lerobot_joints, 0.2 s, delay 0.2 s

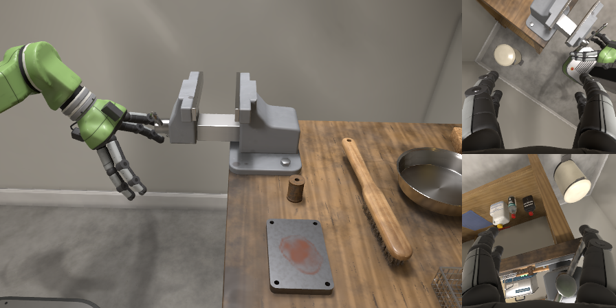R joints -61 -18 44 69 -11 -89 18, 426 118 879, 67 0 -74, 22 96 20, 126, tips 18 -74 147, 18 74 147, -18 83 142, -18 -74 147. L joints 25 11 95 15 118 165 122, 535 350 1170, 13 -17 -98, -82 -57 -1, 126, tips 18 74 147, 18 -74 147, -18 -74 147, -18 74 147. Torso joints 784. Camera 594 -474 1330, -2 81 -59, 100 3 1
{"right_j1.pos": -60.9, "right_j2.pos": -18.5, "right_j3.pos": 44.4, "right_j4.pos": 68.9, "right_j5.pos": -11.5, "right_j6.pos": -88.8, "right_j7.pos": 17.9, "right_grip.pos": 100, "right_thumb_x.pos": 18.4, "right_thumb_y.pos": -74.1, "right_thumb_z.pos": 146.6, "right_index_x.pos": 18.4, "right_index_y.pos": 73.9, "right_index_z.pos": 146.8, "right_middle_x.pos": -18.4, "right_middle_y.pos": 83.1, "right_middle_z.pos": 142.2, "right_ring_x.pos": -18.4, "right_ring_y.pos": -73.8, "right_ring_z.pos": 146.7, "left_j1.pos": 24.8, "left_j2.pos": 11.1, "left_j3.pos": 95.2, "left_j4.pos": 15.4, "left_j5.pos": 118.5, "left_j6.pos": 165.0, "left_j7.pos": 121.9, "left_grip.pos": 100, "left_thumb_x.pos": 18.4, "left_thumb_y.pos": 74.0, "left_thumb_z.pos": 146.6, "left_index_x.pos": 18.4, "left_index_y.pos": -74.1, "left_index_z.pos": 146.5, "left_middle_x.pos": -18.4, "left_middle_y.pos": -74.1, "left_middle_z.pos": 146.5, "left_ring_x.pos": -18.4, "left_ring_y.pos": 74.1, "left_ring_z.pos": 146.5, "t1.pos": 784.3}

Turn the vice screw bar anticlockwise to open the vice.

{"right_j1.pos": -63.6, "right_j2.pos": -27.4, "right_j3.pos": 51.3, "right_j4.pos": 78.5, "right_j5.pos": -6.4, "right_j6.pos": -97.4, "right_j7.pos": 21.4, "right_grip.pos": 100, "right_thumb_x.pos": 18.4, "right_thumb_y.pos": -73.8, "right_thumb_z.pos": 146.7, "right_index_x.pos": 18.4, "right_index_y.pos": 73.6, "right_index_z.pos": 146.3, "right_middle_x.pos": -18.4, "right_middle_y.pos": 70.6, "right_middle_z.pos": 147.7, "right_ring_x.pos": -18.4, "right_ring_y.pos": -73.6, "right_ring_z.pos": 146.7, "left_j1.pos": 24.7, "left_j2.pos": 11.4, "left_j3.pos": 95.0, "left_j4.pos": 15.4, "left_j5.pos": 118.4, "left_j6.pos": 165.0, "left_j7.pos": 122.0, "left_grip.pos": 100, "left_thumb_x.pos": 18.4, "left_thumb_y.pos": 74.0, "left_thumb_z.pos": 146.6, "left_index_x.pos": 18.4, "left_index_y.pos": -74.1, "left_index_z.pos": 146.5, "left_middle_x.pos": -18.4, "left_middle_y.pos": -74.1, "left_middle_z.pos": 146.5, "left_ring_x.pos": -18.4, "left_ring_y.pos": 74.1, "left_ring_z.pos": 146.5, "t1.pos": 784.3}
